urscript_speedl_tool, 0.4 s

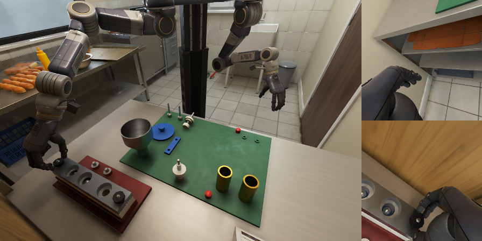R -417 401 327, 0 100 -1, -46 0 -89, 28, tips 15 28 124, 24 72 125, 6 70 125, -10 40 57, -22 39 52. L 433 488 734, -2 100 9, -26 -9 96, 96, tips 15 12 123, 21 -106 124, 4 -106 125, -13 -107 122, -28 -104 102. Base. Camera 1321, -3 63 78, 100 6 0

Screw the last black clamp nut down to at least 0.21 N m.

speedl(in_tool([0.000, -0.001, 0.000, 0.01, 0.00, -0.52]), a=5) # right
rq_move(171) # right
set_thumb([0.000, -0.010, 0.000]) # right
set_index([0.000, -0.006, 0.000]) # right
set_middle([0.000, 0.003, 0.000]) # right
set_ring([0.000, 0.001, 0.012]) # right
set_little([0.000, 0.000, 0.013]) # right
speedl(in_tool([0.000, 0.000, 0.000, 0.00, 0.00, 0.00]), a=5) # left
rq_move(0) # left
set_thumb([0.000, 0.000, 0.000]) # left
set_index([0.000, 0.000, 0.000]) # left
set_middle([0.000, 0.000, 0.000]) # left
set_ring([0.000, 0.000, 0.000]) # left
set_little([0.000, 0.000, 0.000]) # left
set_base([0.000, 0.000, 0.000])
